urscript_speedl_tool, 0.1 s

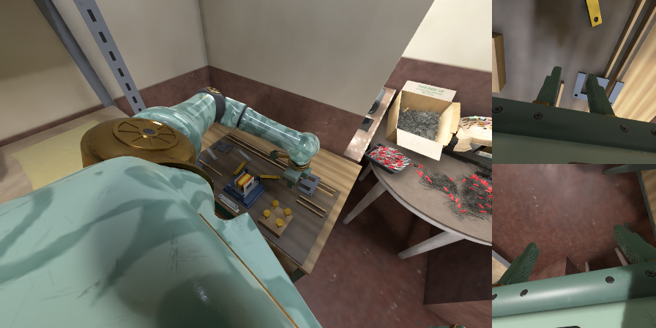R 375 460 -76, 1 100 0, -51 1 86, 110. L 183 537 396, 9 99 14, 60 -16 79, 37. Base. Head 60 48. Camera 1437, 0 74 67, 100 0 0

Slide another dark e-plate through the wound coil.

speedl(in_tool([0.000, 0.000, 0.000, 0.00, 0.00, 0.00]), a=5) # right
rq_move(0) # right
speedl(in_tool([-0.141, 0.146, 0.064, -0.22, -0.01, -0.05]), a=5) # left
rq_move(168) # left
set_base([0.000, 0.000, 0.00])
set_head([0.00, 0.00])
